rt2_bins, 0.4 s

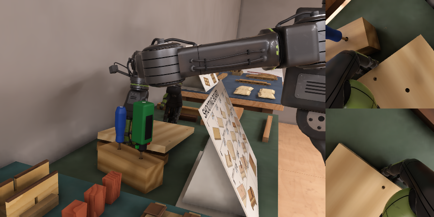R 573 -131 59, -12 79 -60, 10 -59 -80, 96, tips 15 -12 123, 21 106 124, 4 107 125, -13 104 122, -27 102 104. L 532 150 85, 6 -42 -91, 13 -90 42, 96, tips 15 12 123, 21 -105 124, 4 -106 125, -12 -104 122, -28 -104 102. Base. Camera 23 909 408, 46 -85 -26, -87 -49 7

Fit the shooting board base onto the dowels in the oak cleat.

0 128 130 128 127 129 129 20 128 128 128 128 128 128 128 128 128 129 130 128 128 128 128 128 130 127 128 128 128 23 128 128 128 127 126 128 128 127 129 128 127 127 128 128 128 128 128 128
